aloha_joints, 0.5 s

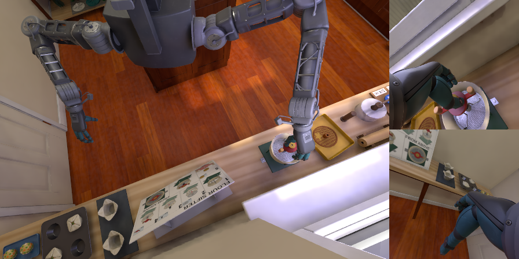R joints 89 107 -104 144 -129 53 -132, 371 -368 142, 0 0 -100, 100 0 0, 96, tips 15 -12 123, 21 106 124, 4 106 125, -13 107 122. L joints 7 115 -32 109 75 -33 55, 463 580 174, 0 -1 -100, -90 -44 1, 39, tips 21 -21 125, 24 -75 126, 6 -75 126, -10 -40 66. Torso joints 292. Base. Camera 665 245 943, -35 -10 -93, -4 99 -9
[0.130, 2.016, -0.564, 1.902, 1.310, -0.573, 0.964, 0.41, 0.021, -0.021, 0.125, 0.024, -0.075, 0.126, 0.006, -0.075, 0.126, -0.010, -0.040, 0.066, 1.554, 1.871, -1.821, 2.505, -2.258, 0.926, -2.296, 1.00, 0.015, -0.012, 0.123, 0.021, 0.106, 0.124, 0.004, 0.106, 0.125, -0.013, 0.107, 0.122, 0.292, 0.000, 0.000, 0.000]

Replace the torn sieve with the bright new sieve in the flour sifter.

[0.183, 2.074, -0.657, 1.952, 1.309, -0.523, 0.981, 0.45, 0.015, -0.018, 0.125, 0.023, -0.076, 0.125, 0.006, -0.076, 0.126, -0.010, -0.040, 0.065, 1.554, 1.870, -1.822, 2.506, -2.259, 0.927, -2.293, 1.00, 0.015, -0.012, 0.123, 0.021, 0.106, 0.124, 0.004, 0.106, 0.125, -0.013, 0.107, 0.122, 0.292, 0.000, 0.000, 0.001]
